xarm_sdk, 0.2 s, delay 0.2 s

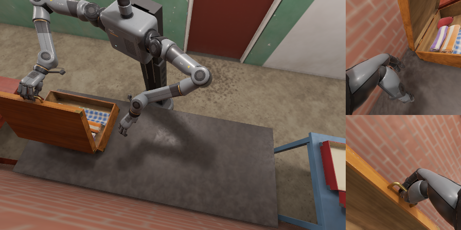R 650 -197 1235, 69 5 -72, 69 25 68, 0, tips 16 48 121, 24 54 124, 6 55 122, -14 61 120. L 482 238 1035, 4 0 -100, -97 23 -4, 78, tips 17 0 124, 28 -94 125, 6 -94 125, -17 -94 121. Base. Camera 635 623 1999, -35 -18 -92, -52 85 3
right.set_servo_cartesian([650.1, -197.5, 1234.5, 136.6, 8.2, 102.7])
right.set_gripper_position(0)
right.move_thumb(15.9, 47.9, 120.8)
right.move_index(24.2, 54.5, 124.0)
right.move_middle(5.6, 54.5, 122.5)
right.move_ring(-13.9, 61.2, 120.3)
left.set_servo_cartesian([482.1, 238.1, 1035.4, -177.7, 0.5, -103.5])
left.set_gripper_position(688)
left.move_thumb(16.7, 0.4, 123.6)
left.move_index(27.9, -93.7, 124.9)
left.move_middle(5.6, -94.0, 124.8)
left.move_ring(-16.8, -94.3, 120.7)
base.move(0.0, 0.0, 0.0)

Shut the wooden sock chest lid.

right.set_servo_cartesian([619.1, -208.1, 1217.2, 133.8, 7.4, 102.0])
right.move_thumb(22.6, 79.1, 101.1)
right.move_index(22.2, 34.3, 114.4)
right.move_middle(5.6, 48.3, 119.6)
right.move_ring(-13.0, 55.4, 118.5)
left.set_servo_cartesian([480.4, 236.4, 1036.9, -177.6, 0.6, -103.5])
left.set_gripper_position(689)
left.move_thumb(16.8, 0.8, 124.0)
left.move_index(28.1, -93.9, 125.0)
left.move_middle(5.6, -93.6, 124.7)
left.move_ring(-16.7, -94.4, 120.7)
